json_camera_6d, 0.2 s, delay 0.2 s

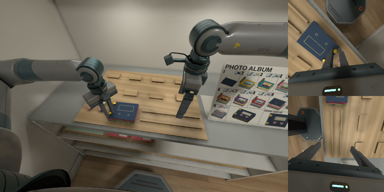R 159 28 461, 0 68 74, 28 -71 65, 128. L -182 88 557, 0 68 73, -70 53 -49, 21. Base. Head 9 47. Camera 524, 0 -68 -73
{"right": {"position": [0.159, 0.028, 0.461], "rotation": [-0.959, -0.207, 0.195, 0.285, -0.708, 0.647], "gripper": 0.128}, "left": {"position": [-0.182, 0.088, 0.557], "rotation": [0.718, 0.507, -0.476, -0.696, 0.527, -0.487], "gripper": 0.021}, "base": [0.000, 0.000, 0.000], "head": [0.150, 0.819]}

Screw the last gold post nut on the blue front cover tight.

{"right": {"position": [0.159, 0.028, 0.461], "rotation": [-0.959, -0.208, 0.195, 0.285, -0.708, 0.647], "gripper": 0.128}, "left": {"position": [-0.182, 0.089, 0.557], "rotation": [-0.262, 0.704, -0.660, -0.965, -0.190, 0.181], "gripper": 0.012}, "base": [0.000, 0.000, 0.000], "head": [0.150, 0.819]}
